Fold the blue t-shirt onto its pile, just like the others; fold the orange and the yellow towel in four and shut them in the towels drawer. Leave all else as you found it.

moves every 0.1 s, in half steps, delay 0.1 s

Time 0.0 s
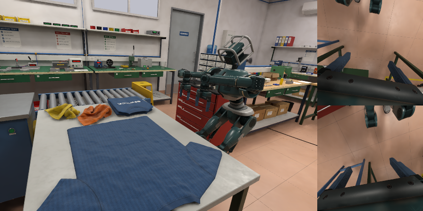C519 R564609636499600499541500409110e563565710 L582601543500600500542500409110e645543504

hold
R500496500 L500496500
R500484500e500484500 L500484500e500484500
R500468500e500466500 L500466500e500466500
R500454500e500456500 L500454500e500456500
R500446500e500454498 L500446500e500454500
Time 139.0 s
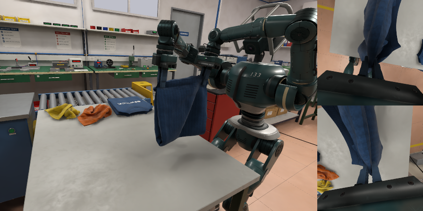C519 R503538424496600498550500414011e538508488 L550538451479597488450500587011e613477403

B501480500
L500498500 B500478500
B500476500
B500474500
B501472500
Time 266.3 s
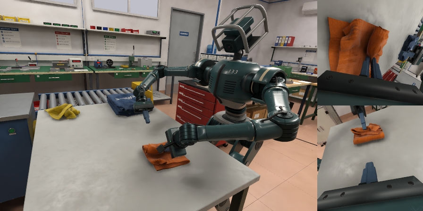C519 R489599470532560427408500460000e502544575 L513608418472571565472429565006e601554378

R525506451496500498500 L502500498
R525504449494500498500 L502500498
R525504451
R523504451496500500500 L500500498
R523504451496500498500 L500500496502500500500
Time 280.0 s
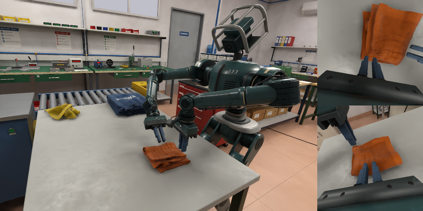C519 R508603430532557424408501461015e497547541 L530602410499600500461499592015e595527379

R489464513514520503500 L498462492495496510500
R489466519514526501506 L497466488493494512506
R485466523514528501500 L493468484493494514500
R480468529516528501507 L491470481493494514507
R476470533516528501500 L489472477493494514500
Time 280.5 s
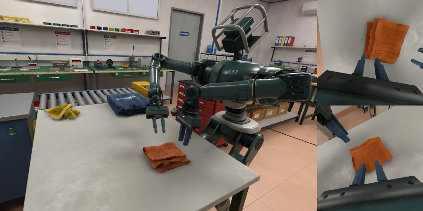C519 R505594435515567427402503482032e498523540 L529592407489599495457500590031e600522378

R474472537516530501506 L488474473493494514506
R472476540516530503500 L484478471493494514500e516484497
R469478544516528503507e539426492 L482482471493496514507
R467482546516526501500e521458515 L482486469493496512500
R463486548516526501503e510478529 L480490467493494512503
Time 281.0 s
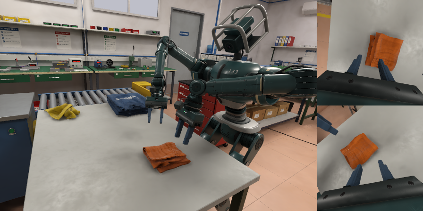C519 R498587446496577436400502508048e508497536 L525586400477597488453500588047e604519377

R466488542512524501500e506486528 L482494469493494512500
R474492533510520501500e505492522 L487498475495496510500
R485496521506512500500e501496512 L493500486
hold
hold
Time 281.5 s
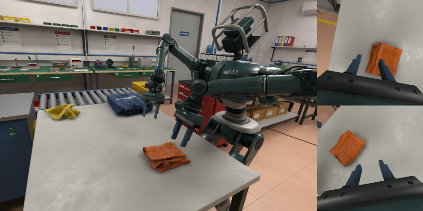C519 R492585455486582445403500525051e510493542 L522585394471594483449499586050e606519376

hold
L500500500
B500499500
B500497500
B501493500
B501490500
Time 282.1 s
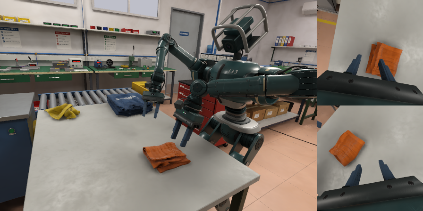C519 R491585455486582445403500525051e509493543 L521585394471594483450499586050e606519376

B501487500
B502484500
B502481500
B502478500
B502476500
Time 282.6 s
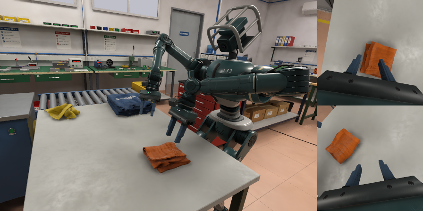C519 R486585462486582445403500525051e505493549 L516585401471594483450499586050e601519382

B503474500
B503471500
B503469500
B503467500
B503465500
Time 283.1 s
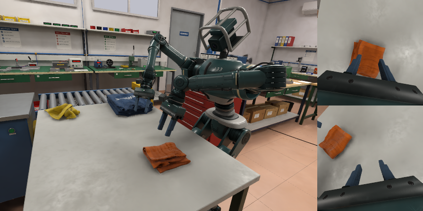C519 R477585475486582445403500525051e496493561 L507585414471594483450500586050e593519394

B504464500
B504463500
B504462500
B504461500
B504460500
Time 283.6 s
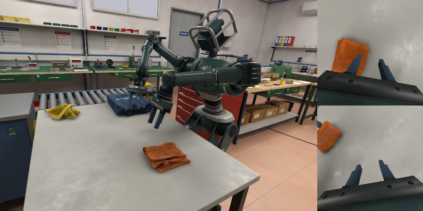C519 R467585489486582445403500525051e485493577 L497585428471594483450499586050e581519410

B504460500
B504460501
B504461501
B504461500
B503462499
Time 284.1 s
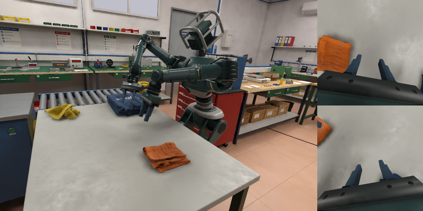C519 R453585508486582445403500525051e472493594 L483585447471594483449500586050e569519428

B503463500
B504464500
B504465500
B503467500
B503469500
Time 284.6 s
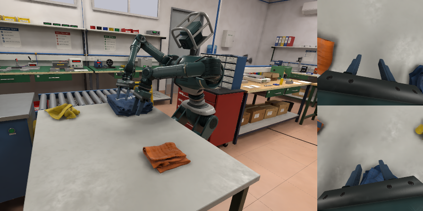C519 R441585524486582445403500525051e460493610 L471585463471594483450500586050e557519444

B503472500
B503474500
B502476500
B502479500
B502482500
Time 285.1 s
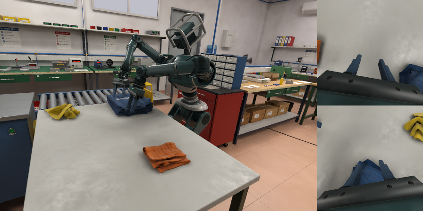C519 R433585536486582445403500525051e451493623 L463585475471594483450500586050e548519456

B502484500
B501487500
B501490500
B500494500
hold
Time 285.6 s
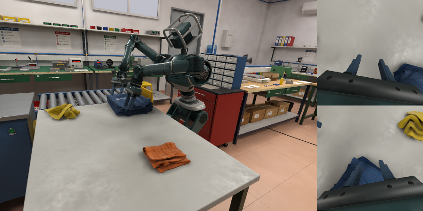C519 R428585542486582445403500525051e446493629 L458585481471594483450500586050e543519463

hold
hold
hold
hold
R482500499498506500500 L502498500500502500500
R462498496498514502500 L506496498500504502500
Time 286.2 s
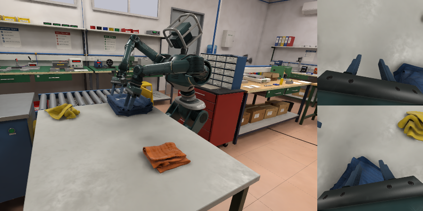C519 R428585542486582445403500525051e446493630 L459585481471594483450500586050e543519463

R440498493498522504500 L508494496498506504500
R426498490496528504500e486522495 L512492495498508504500
R422500490494532504500e480534499 L512492495498510504500
R422500490494532504500e478538499 L512492495498508504500
R423498488494532504500e478542497 L514490495498508504500
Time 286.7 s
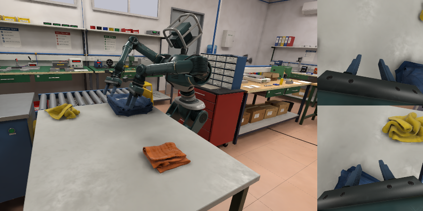C519 R413585540473580446410499545051e443498628 L461583480467593484455499589050e548519462

R425498488494532504500e478546495 L516490493498508504500
R429500488496532506500e480548493 L516490493498510504500
R431500486496530506500e481550487 L516490495498510504500
R435500484494528506500e483552485 L516490493498510504500
R437502484494526506500e485554481 L516490493498510504500
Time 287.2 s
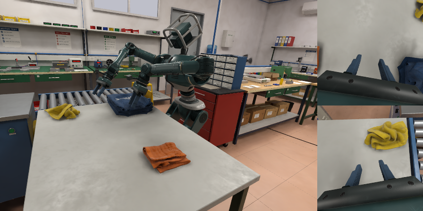C519 R393584536455576453427499569051e438510627 L465580478462591485463500593050e555519460

R439514484496520504500e489552475 L517490491498510506500
R441524485498516504500e494546464 L517488491498510506500
R443538483498512506500 L519488491500512506500
R445548483496512506500 L521488491500512506500
R449558483496512504500 L521488489498512506500
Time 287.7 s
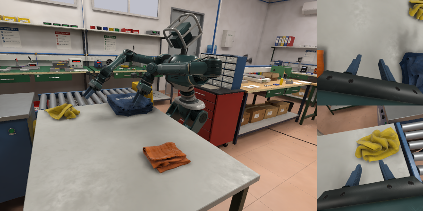C519 R378588533445573459440500580051e435524619 L469578476457589487471500596050e564521458

R451562483498510504500 L519488491498512506500
R461554484498508504500 L516490493500510504500
R473538486498506504500 L512492495500508502500
R486518493 L506496496
R496506498
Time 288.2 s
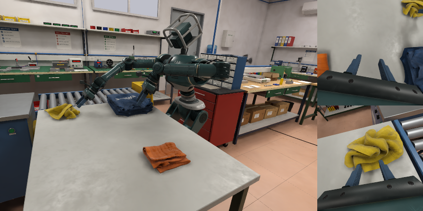C519 R364604529439570463449500586051e438539607 L474575474451587491482500598050e573523458

hold
L500500500
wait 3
R500500498
hold
hold
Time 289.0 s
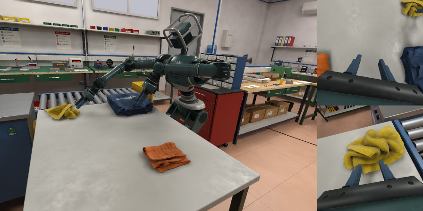C519 R364604528438570463449500586051e438539606 L475574474451587491482500598050e573523458

hold
R502514500
R504528498500502500500
R504536498
R504534498
R502520502
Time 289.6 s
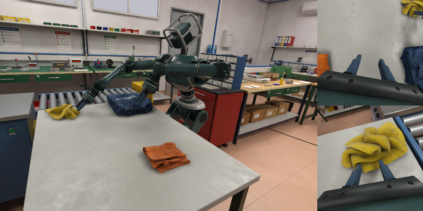C519 R365609528438570464450500586051e439543604 L475574474451587491482500598050e573523458

hold
R500500500
hold
hold
R500502500
R500506500
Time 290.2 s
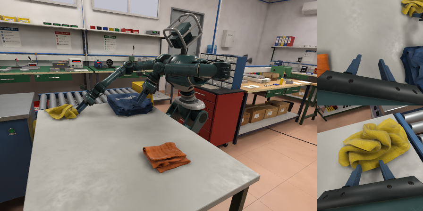C519 R365612528438570464450500586051e439544604 L475574474451587491482500598050e573523458

R500508500
R500508500
R500508500
R500508500
hold
hold
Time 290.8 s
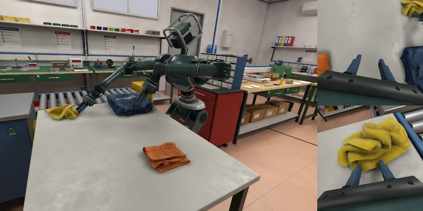C519 R365613528438569464450500586051e440545603 L475574474451587491482500598050e573523458

R496498502
R492494502502498500500
R488500503
R486506503
R490506501
hold
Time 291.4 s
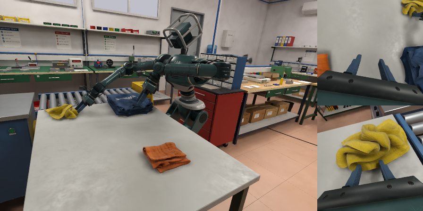C519 R362613528438569463449500586051e440547603 L475574474451587491482500598050e573523458

hold
hold
R500506502
hold
R500508502
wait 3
R500510502
hold
hold
R498510502502500498495
hold
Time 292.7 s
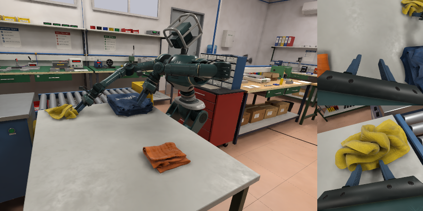C519 R362613528438569463449500586051e440547602 L475574474451587491482500598050e573523458

R498508504502502500490
R498510506
R498510506502500500497
R498510504
R498510506502500498495
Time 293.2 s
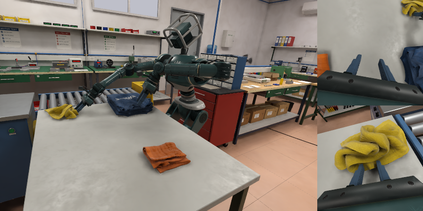C519 R361613528438569463449500586037e440548602 L475574474451587491482500598050e573523458

R498510506
R496510506502502498495
R496510506
R498510506502500500495
R498512506
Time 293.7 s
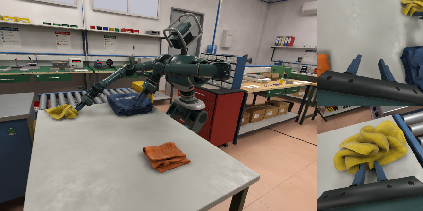C519 R360613529438569463449500586027e441548602 L475574474451587491482500598050e573523458

R498512506502500500495
R498510506
R498510506502500498494
R498512506
R498512506502500498493
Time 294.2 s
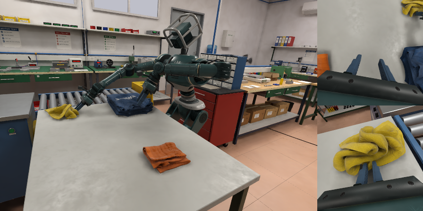C519 R360613529438569463449500586013e441549602 L475574474451587491482500598050e573523458

R498510506502502498493
R498512506
hold
hold
hold
